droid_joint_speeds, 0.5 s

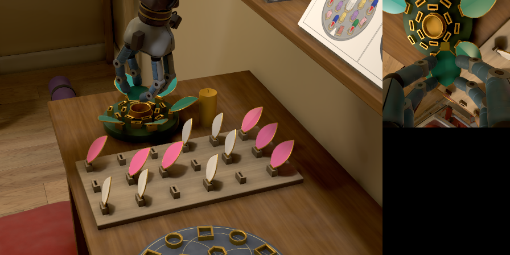R joints 68 36 74 11 77 70, 601 -557 126, 13 17 -98, -76 -61 -21, 24, tips 18 -20 147, 18 20 146, -18 20 146, -18 -21 147. Torso joints 198. Base. Camera -421 -296 678, 80 -29 -52, -34 -94 0

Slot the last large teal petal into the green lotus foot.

[-0.15, 0.21, -0.21, 0.29, 0.31, 1.64, 0.93, 0.000, 0.000, 0.000, 0.000, 0.000, 0.000, 0.000, 0.000, 0.000, 0.000, 0.000, 0.000, 0.000, 0.000, 0.000, 0.000]
